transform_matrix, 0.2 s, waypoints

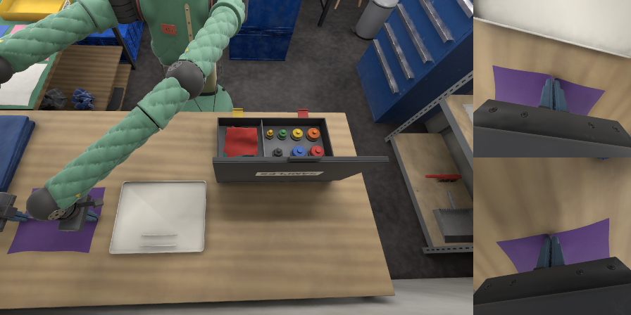R 963 -484 20, 0 0 -100, -100 1 0, 2. L 964 -252 19, 0 0 -100, 100 0 0, 2. Base. Camera 1109 208 825, -42 5 -91, 2 100 4
right matrix: -0.007 -1.000 0.001 0.963 -1.000 0.007 0.002 -0.484 -0.002 -0.001 -1.000 0.020; gripper: 0.002
left matrix: 0.003 1.000 -0.004 0.964 1.000 -0.003 0.002 -0.252 0.002 -0.004 -1.000 0.019; gripper: 0.002
base: 0.000 0.000 0.000

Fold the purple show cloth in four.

right matrix: -0.007 -1.000 0.001 0.962 -1.000 0.007 0.001 -0.483 -0.001 -0.001 -1.000 0.054; gripper: 0.000
left matrix: 0.003 1.000 -0.001 0.963 1.000 -0.003 0.001 -0.251 0.001 -0.001 -1.000 0.052; gripper: 0.000
